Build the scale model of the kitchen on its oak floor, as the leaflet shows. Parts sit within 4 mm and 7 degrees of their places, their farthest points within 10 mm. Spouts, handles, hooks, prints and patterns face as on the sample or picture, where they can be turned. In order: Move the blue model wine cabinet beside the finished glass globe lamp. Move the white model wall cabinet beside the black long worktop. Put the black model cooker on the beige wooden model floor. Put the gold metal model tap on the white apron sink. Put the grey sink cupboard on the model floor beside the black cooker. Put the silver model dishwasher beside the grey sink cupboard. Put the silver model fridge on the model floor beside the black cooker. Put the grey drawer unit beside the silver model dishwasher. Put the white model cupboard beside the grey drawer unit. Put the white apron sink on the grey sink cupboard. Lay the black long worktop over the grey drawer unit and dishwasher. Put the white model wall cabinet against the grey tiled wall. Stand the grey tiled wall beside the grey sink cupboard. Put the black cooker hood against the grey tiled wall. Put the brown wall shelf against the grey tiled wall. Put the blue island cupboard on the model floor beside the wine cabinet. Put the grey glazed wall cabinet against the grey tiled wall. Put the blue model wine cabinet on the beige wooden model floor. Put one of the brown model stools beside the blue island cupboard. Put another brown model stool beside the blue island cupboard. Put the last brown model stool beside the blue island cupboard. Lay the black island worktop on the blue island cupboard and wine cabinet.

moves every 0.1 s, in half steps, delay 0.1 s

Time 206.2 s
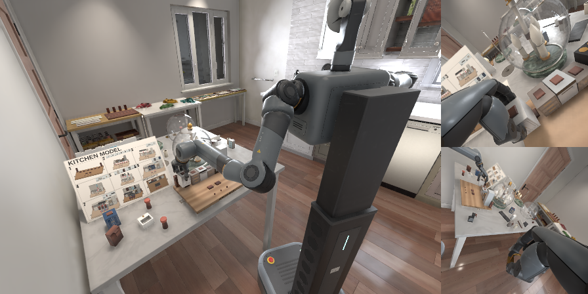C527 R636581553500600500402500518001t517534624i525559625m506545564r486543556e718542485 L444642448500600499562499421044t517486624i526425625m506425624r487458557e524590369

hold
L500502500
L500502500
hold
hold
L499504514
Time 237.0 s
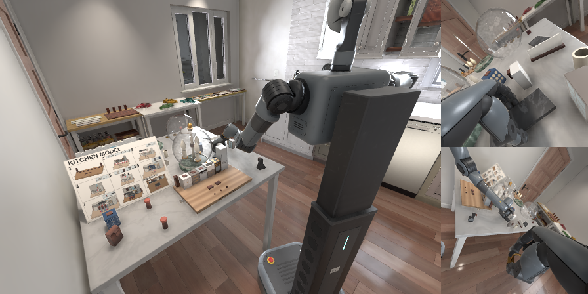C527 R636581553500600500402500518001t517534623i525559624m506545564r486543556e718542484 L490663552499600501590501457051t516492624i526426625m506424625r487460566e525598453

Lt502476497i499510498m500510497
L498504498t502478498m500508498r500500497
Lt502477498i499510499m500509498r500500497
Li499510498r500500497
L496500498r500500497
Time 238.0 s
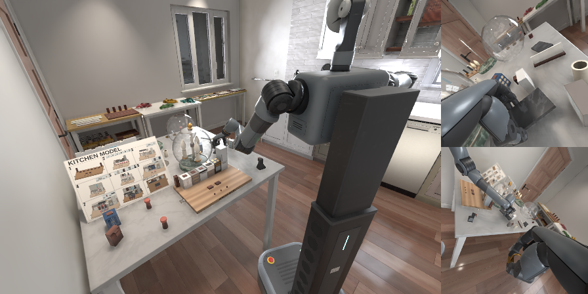C527 R636581553500600500402500518001t517534623i525559624m506545564r486543556e718542485 L493652551499600500591501458047t516490624i526427625m506427624r487460558e524599450

L530406470498502502500
L526408460498506500500r500499499
L521410451498508500500e488508467
L516416441498510498500e484508461
L510422431498512498500
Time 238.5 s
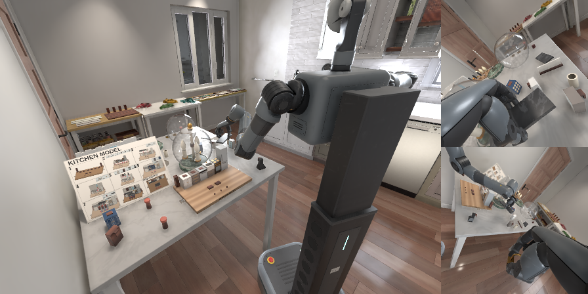C527 R636581553500600500402500518001t517534623i525559624m506545564r486543556e718542485 L500627541498600500589501454046t516490624i526427625m506427624r487458557e523602443

L499430422498514500500
L493438414498514500500
L482448409500514498500
L472458408500514498500
L462468406500512500500
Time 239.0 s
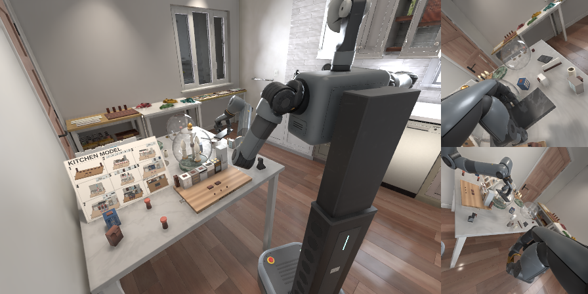C527 R636581553500600500402500518001t517534623i525559624m506545564r486543556e718542485 L498610518499600500582500443046t516490624i526427625m506427624r487458557e519605426

L456478407500510500500e490494408
L450488409500510500500
L444494411500510502500
L439502416500512502500
L435508418500510500500
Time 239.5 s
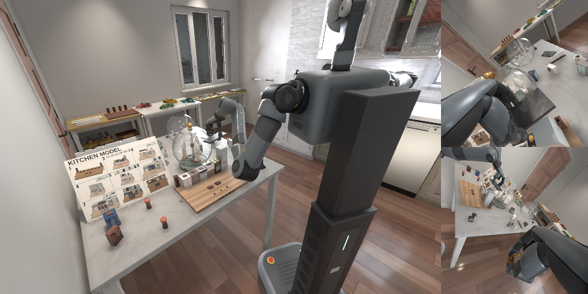C527 R636581553500600500402500518001t517534623i525559624m506545564r486543556e718542485 L485606493499600501576501435046t516490624i526427625m506427624r487458557e518603402

L431516422500510500500
L429524426500510502500
L430534432498512502500
L430546436498512500500
L436560444500510500500
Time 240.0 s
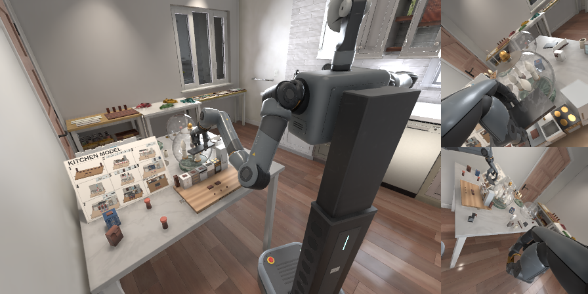C527 R636581553500600500402500518001t517534623i525559624m506545564r486543556e718542485 L466613473499600501568501426046t516490624i526427625m506427624r487458557e523598383

L445570453500510500500
L460574468
L475570482500504502500t501478497r500499499
L487558491
L496542496498502500500
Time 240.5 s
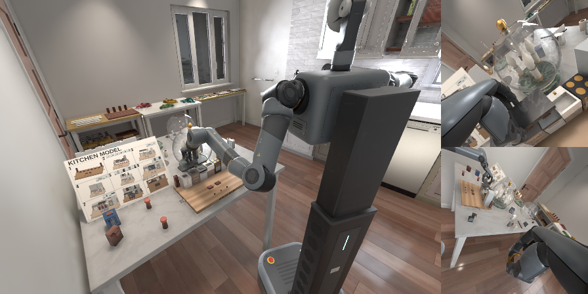C527 R636581553500600500402500518001t517534623i525559624m506545564r486543556e718542484 L454632463499600501562501422046t516490624i526427625m506427624r486457556e527596377

L500526500
L500516500
L500508500
hold
hold
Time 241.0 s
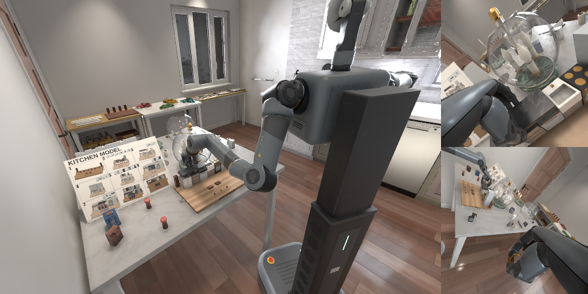C527 R636581553500600500402500518001t517534623i525559624m506545564r486543556e718542484 L454638463499600500562500421046t515490623i526427625m506427624r486457556e528597377

hold
L500504498502498500500
L500510496
L500514496502498500500
L500514498
L500512502
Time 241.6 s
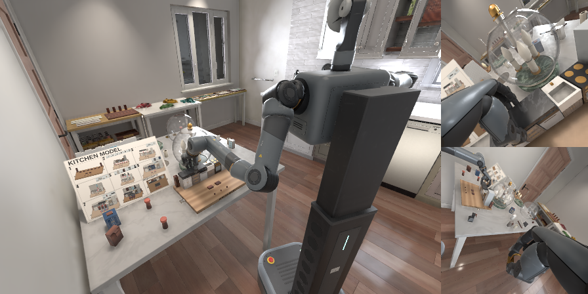C527 R636581553500600500402500518001t517534623i525559624m506545564r486543556e718542484 L454640463500600501563501422046t515490623i526427625m506427624r486457556e529598378

L502508504
L504506502
L502506500
L502506500
L500508500
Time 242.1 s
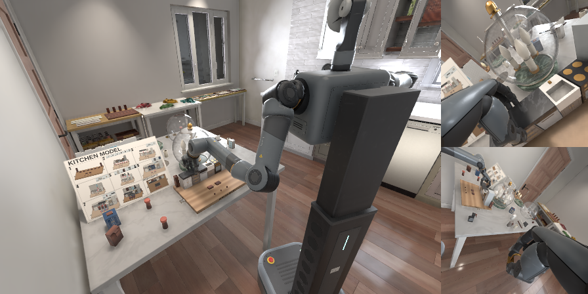C527 R636581553500600500402500518001t517534623i525559624m506545564r486543556e718542484 L455642463499600501563501422046t515490623i526427625m506427624r486457556e530598378

hold
L500506500500500500500
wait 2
Lt501489499i500505499m500505498
Lt501500500i500500501m500501500
Lt500501500i500499500m500499500
Lt500501500i500499500m500498500
Lt500501500i500498499m500498500
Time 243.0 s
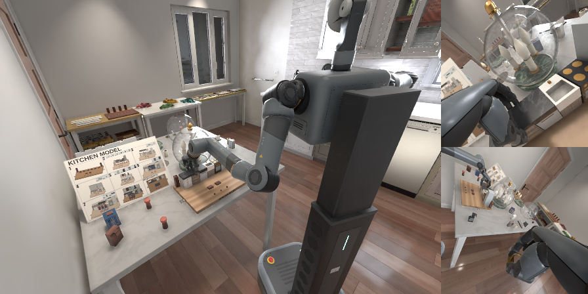C527 R636581553500600500402500518001t517534623i525559624m506545564r486543556e718542484 L455643463499600501563502422049t515492623i526426625m506426624r486457556e530598378

Lt500502500i500497500m500497500
Lt501507500i501488500m500489500r500501504
L500500500t501509500i501485500m500485500r500503506
Lt501505500r500502507
Lt501500500r500501506
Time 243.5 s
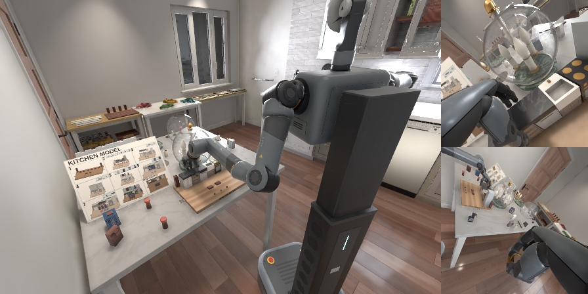C527 R636581553500600500402500518001t517534623i525559624m506545564r486543556e718542484 L455644463499600501563502422067t516498623i527414625m506415625r487459560e530598378

Lr500500504
Lr500500503
L500486500
L500462500
L502438502500502500500
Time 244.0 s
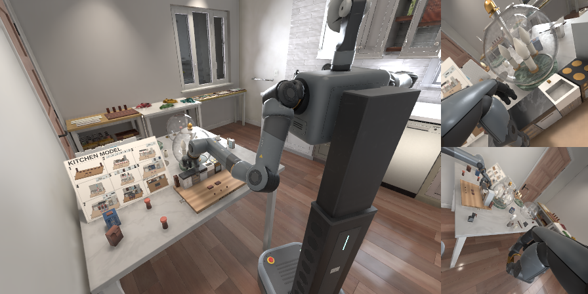C527 R636581553500600500402500518001t517534623i525559624m506545564r486543556e718542484 L455642463499600501563502422073t517498623i528409624m506409624r487460566e530598378

Rt500507498 L506422508500508500500
L513414515500516500500
L519412523500526500500
L524420529500534500500
L526432530500536500500
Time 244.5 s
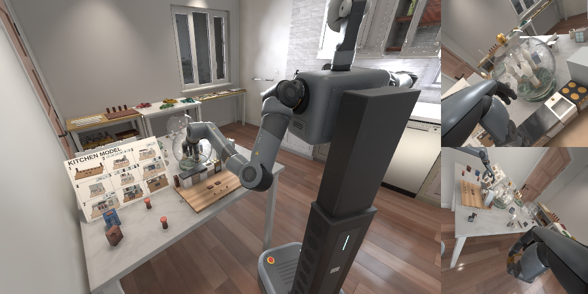C527 R636581553500600500402500518001t516534623i525559624m506545564r486543556e718542485 L457622466499600502553502415073t517498623i528409624m506409624r487460567e522593375

L526442530498536500500
L526448530498536500500
Rt503507498 L526452530500536498500
L528456530500536498500
L526460530500534500500
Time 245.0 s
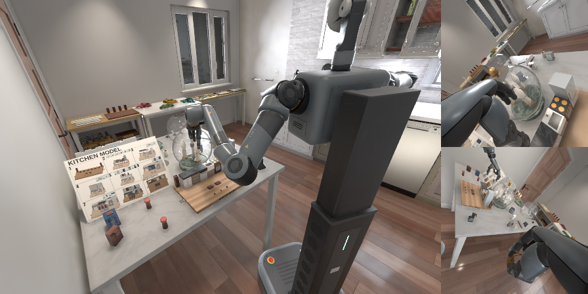C527 R636581553500600500402500518001t516534623i525559624m506545564r486543556e718542484 L464606475499600501521501402073t517498623i528409624m506409624r487460567e510587377

L526462530500534500500
L526464528500536500500
L526464528500536500500
L526466530500534498500
L526468530500534498500
